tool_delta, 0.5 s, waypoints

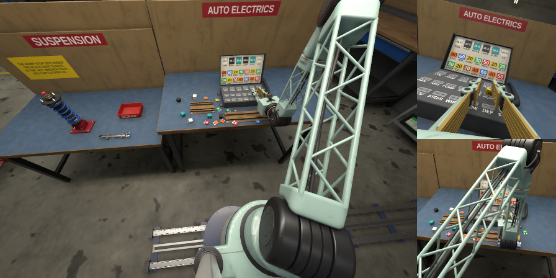R 353 633 866, -14 16 98, 98 -9 16, 33. Base. Camera 1585, 0 82 57, 100 0 0

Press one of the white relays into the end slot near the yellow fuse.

R534411514536510437504
